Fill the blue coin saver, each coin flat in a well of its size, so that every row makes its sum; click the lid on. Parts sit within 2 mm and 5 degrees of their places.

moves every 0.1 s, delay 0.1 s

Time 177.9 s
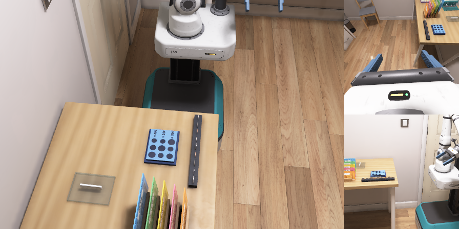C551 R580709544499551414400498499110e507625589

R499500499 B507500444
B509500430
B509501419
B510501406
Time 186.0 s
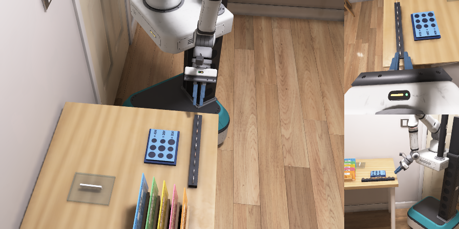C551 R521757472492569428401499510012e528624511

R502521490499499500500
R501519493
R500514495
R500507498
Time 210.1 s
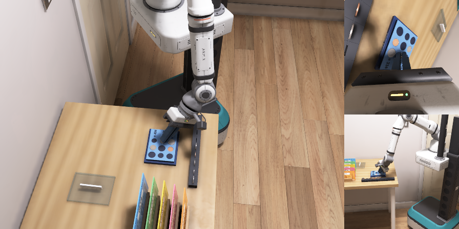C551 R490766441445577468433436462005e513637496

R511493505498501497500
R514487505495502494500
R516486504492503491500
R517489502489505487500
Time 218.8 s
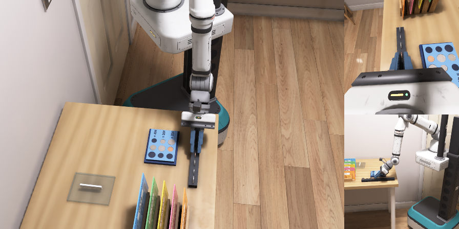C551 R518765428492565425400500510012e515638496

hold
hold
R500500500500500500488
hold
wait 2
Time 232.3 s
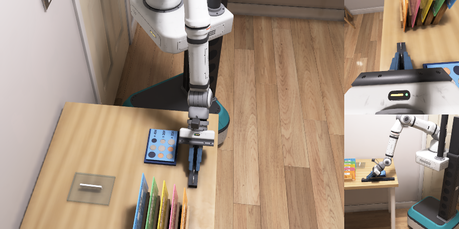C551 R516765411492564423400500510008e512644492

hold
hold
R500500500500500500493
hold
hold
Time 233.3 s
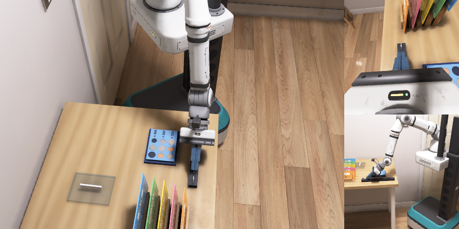C551 R516763411492564423400498509000e512642493

R485491515511496512500
R482496518512496513500
R482499519512496514500
R481500520512495514500
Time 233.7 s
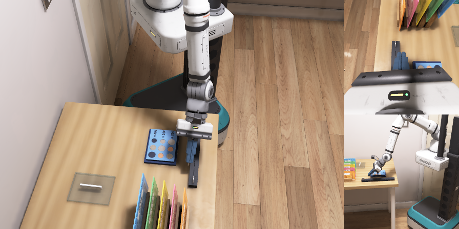C551 R511759416485572432402483504000e510635496

R481501520513495514500
R480501520513496514500
R481501519512496514500
R481501520512495514500
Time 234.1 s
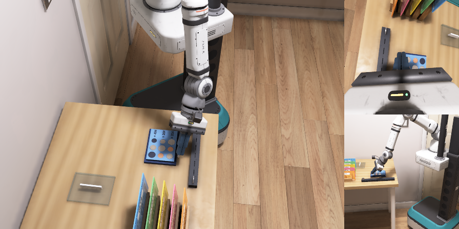C551 R503760424474578443407464493000e509632498

R481501520512495514500
R481500520513496514500
R481500520512496514500
R481500520512495514500
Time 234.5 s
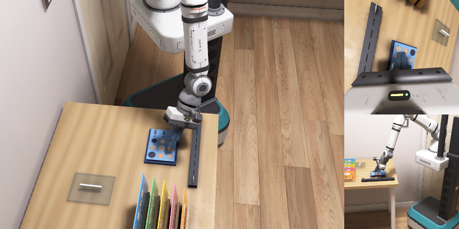C551 R495760432462581455416449481000e509631499

R480502520512495514500
R479504519512496514500
R481508514510497512500
R485511507506498507500
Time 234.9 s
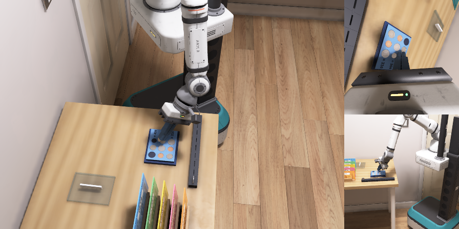C551 R487761440449579465428439467000e509631498

R491511501503499503500
hold
hold
R500499500
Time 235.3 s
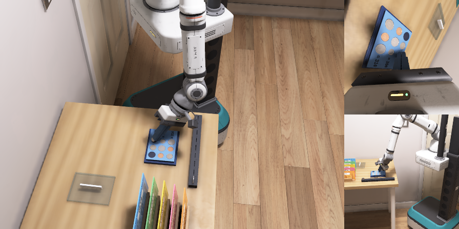C551 R483765442444577469433436462000e509635496

hold
hold
R500502499
R500504499499500500510
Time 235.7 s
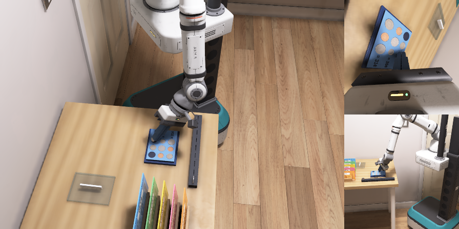C551 R483765442444577469433436462000e508635496

R500503499499500500507
R500501500
hold
hold
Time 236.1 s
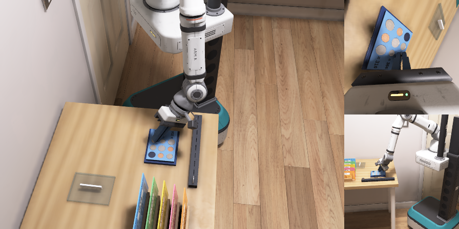C551 R483766441444577468433436462005e509636495

R503500502
R506499503500500500508
R509494505499501498500
R511489504497501496500
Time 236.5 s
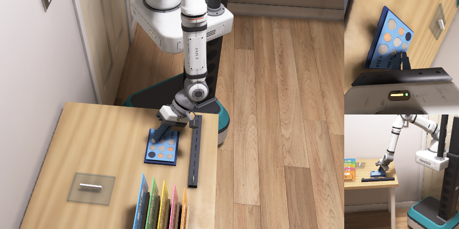C551 R485766442444577468433436462008e509636495

R515486497493503492500
R518488489490504488500
R519492481488504486500
R518497478488504486500
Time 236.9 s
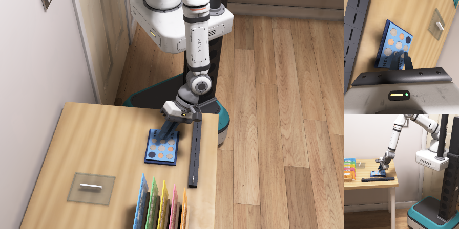C551 R491761440453580462424441472013e510631499

R518499476487505486500
R518499476487505486500
R518499477488504485500
R518498476488504486500
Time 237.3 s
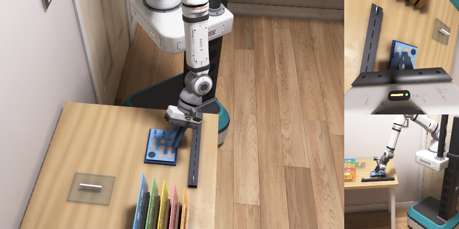C551 R498760431465580450413454486013e509630499

R517498476487504486500
R518499476487504486500
R517499476487505486500
R517499476488505486500
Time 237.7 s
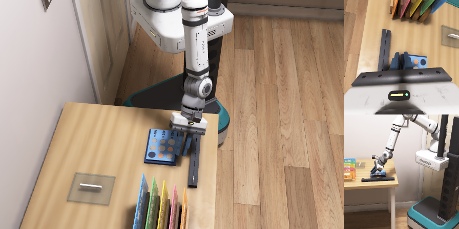C551 R505760421478576439405470497013e509632498

R518498475487505486500
R517500476487504486500
R516504475488504487500
R513510477490503488500
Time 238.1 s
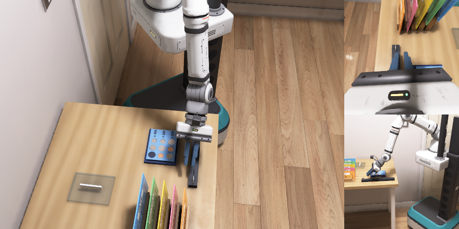C551 R512759411488567427401489507013e510637495

R509513482494502492500
R503514489497501496500
R500509495
hold
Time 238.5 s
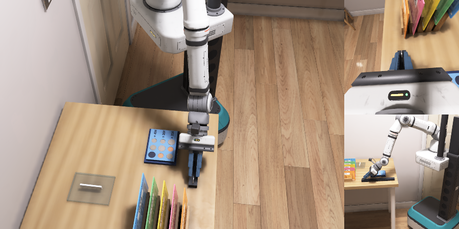C551 R515764405492563423400500510013e511645491

hold
hold
R500499500500500500488
hold
hold
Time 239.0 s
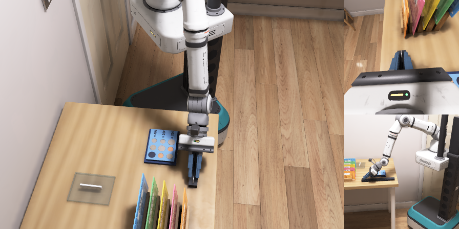C551 R515764404492563422400500510010e511646491

hold
hold
hold
R500496500500500501500
R500489501502500502500
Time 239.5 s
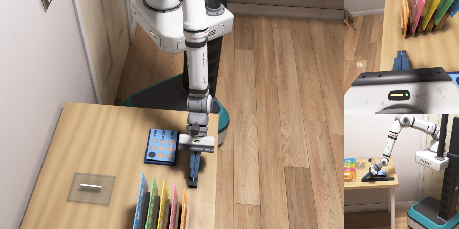C551 R515764405492563422400500510001e511646491

R496484503504499506500
R490485508508497511500
R485491512510497514500
R483495514511497515500
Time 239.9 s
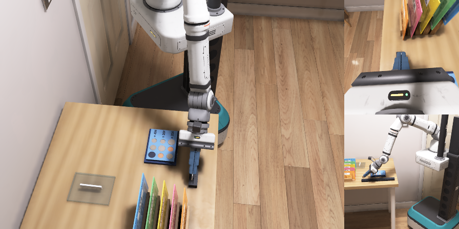C551 R513760406488566426401491508001e511641493

R482499515511497515500
R481500515512496516500
R480501515512496516500
R480501516512497516500
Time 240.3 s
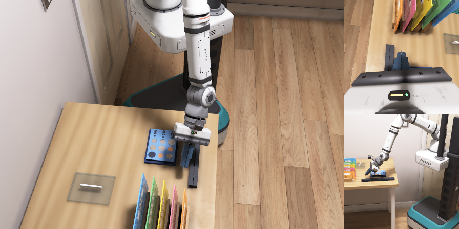C551 R506759412476573436405470501001e510637495

R481501516511497515500
R481501516511497516500
R481501516512496516500
R481500516512497516500
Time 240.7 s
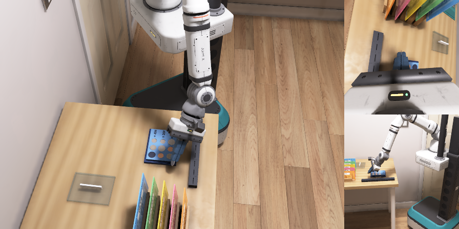C551 R498759418463576446413451491001e510636496

R481500515512497515500
R481500515512497516500
R480502515512497516500
R479504515511497516500
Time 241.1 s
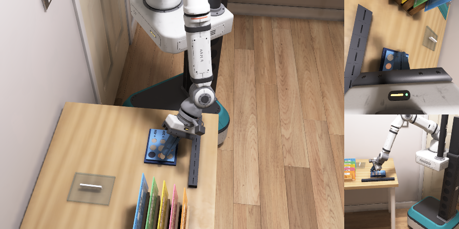C551 R491759424448574457427436478001e510637495

R481507511509497513500
R485511505506498508500
R490511501
hold
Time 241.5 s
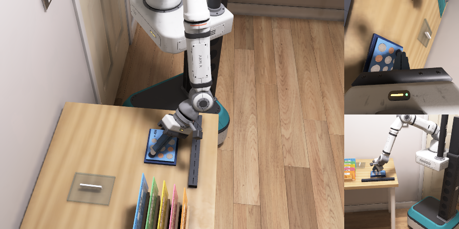C551 R483762429437569464440428467001e510641493

hold
R501499500500500501500
R500500500
R500500500500500500500
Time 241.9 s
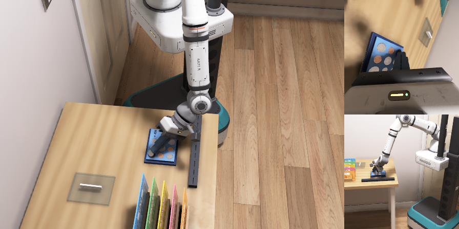C551 R482764428437569464440427466001e510643492

hold
hold
R499502500
R498504499500500500510
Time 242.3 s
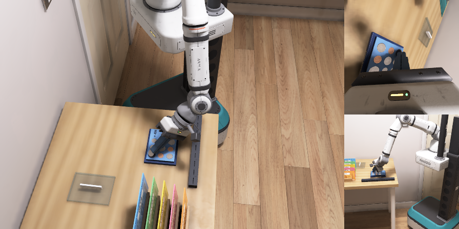C551 R482764428437568464440427466001e510643492

R498503499500500500507
R499501500
hold
hold
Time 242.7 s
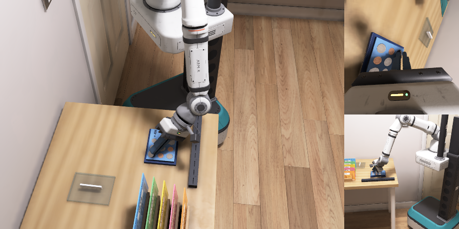C551 R481765428437568464440427466006e510643492

R503501501
R506501503500500500507
R509496505
R509490505500500499540
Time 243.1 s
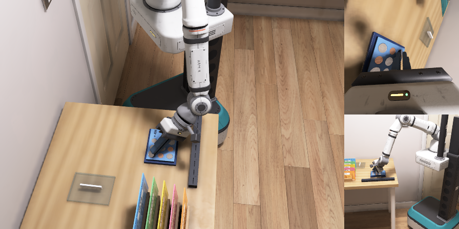C551 R482765429437569464440427466006e510644492

R509486505500500498540
R506486503500501497540
R499487498500502493540
R490489491499504489540
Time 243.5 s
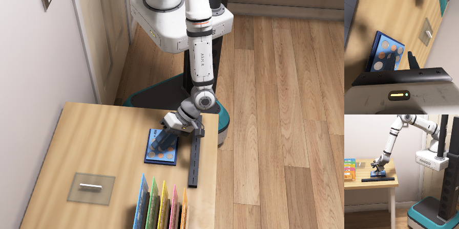C551 R486761431438570464439429466038e512639494

R479487483497505486540
R471485477495506484536
R466484474494505483500
R464486474493505482500
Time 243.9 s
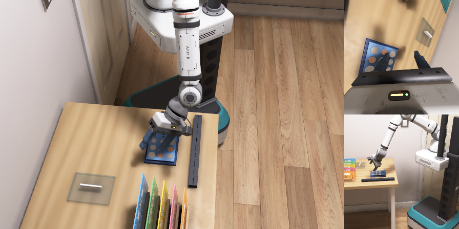C551 R479755425449579465425440473074e502633496

R463488475492505482500
R463490477491505483500
R464492478490504484500
R464495480490504484500
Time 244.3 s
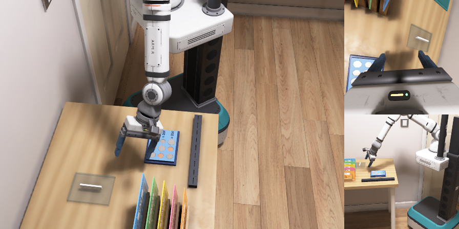C551 R464751415467585460411458484092e486630497

R463497481489504485500
R463499482488505485500
R464503483487505486500
R466506484486506487500
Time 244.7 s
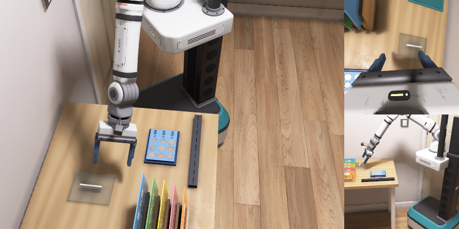C551 R450749408482584448403476495092e473631498

R469510484486507488500
R473513485486507490500
R480514487487507492500
R487513491490505494500
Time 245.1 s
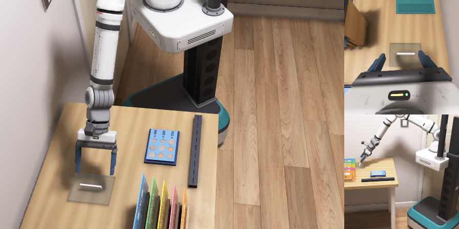C551 R437753401490575435400493506092e462639496

R495508495494503497500
hold
hold
R500499500
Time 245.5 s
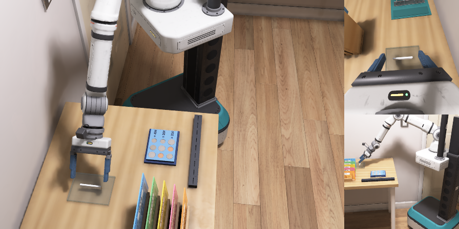C551 R434757399491569428401499511092e459644494

hold
hold
R499506500500500500496
R497512498
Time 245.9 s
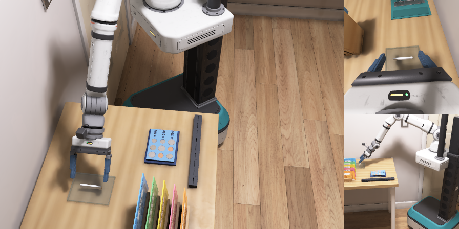C551 R434757399491569428401499511092e459644494

R495521497
R494524495
R496521496499500500500
R498514497
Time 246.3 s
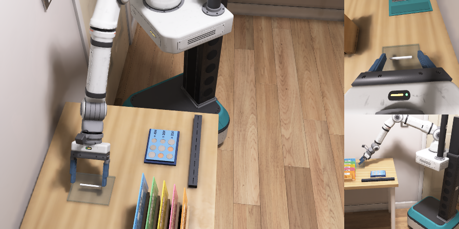C551 R432764397491569428401499511088e457651492

R500507499
hold
hold
hold
